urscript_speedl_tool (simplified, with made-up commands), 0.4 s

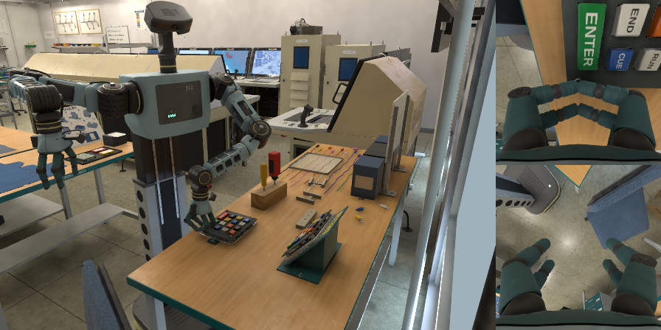R -532 358 886, 1 100 0, 7 0 -100, 78, tips 19 -47 131, 19 47 131, -19 47 131, -19 -47 131. L -188 677 1114, -4 100 -7, 85 0 -52, 0, tips 19 5 107, 19 -6 107, -19 -6 108, -19 5 108. Base. Camera 703, 0 35 94, 100 1 0

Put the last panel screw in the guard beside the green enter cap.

right: speedl(in_tool([0.000, 0.000, 0.000, 0.00, 0.00, 0.00]), a=5)
right: rq_move(77)
right: set_thumb([0.000, 0.000, 0.000])
right: set_index([0.000, 0.000, 0.000])
right: set_middle([0.000, 0.000, 0.000])
right: set_ring([0.000, 0.000, 0.000])
left: speedl(in_tool([0.001, 0.000, -0.001, 0.00, 0.00, 0.00]), a=5)
left: rq_move(216)
left: set_thumb([0.000, 0.029, 0.003])
left: set_index([0.000, -0.033, 0.009])
left: set_middle([0.000, -0.033, 0.010])
left: set_ring([0.000, 0.034, 0.010])
set_base([0.000, 0.000, 0.000])
